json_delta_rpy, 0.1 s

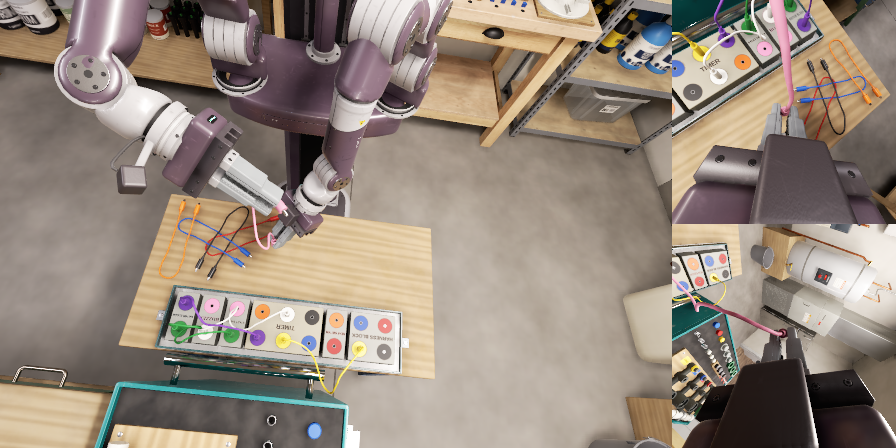R 496 -36 476, 30 85 -44, -36 53 77, 11. L 422 -53 144, 40 -48 -78, -73 -68 4, 11. Base. Camera 706 28 873, -42 6 -90, -8 99 11

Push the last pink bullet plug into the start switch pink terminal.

{"right": {"position": {"x": 0.4, "y": -21.3, "z": -17.7}, "rotation": {"roll": -0.2, "pitch": 5.2, "yaw": -4.3}, "grip": 0.00}, "left": {"position": {"x": 10.2, "y": -5.4, "z": 24.4}, "rotation": {"roll": -1.8, "pitch": -2.2, "yaw": 1.6}, "grip": 0.00}}
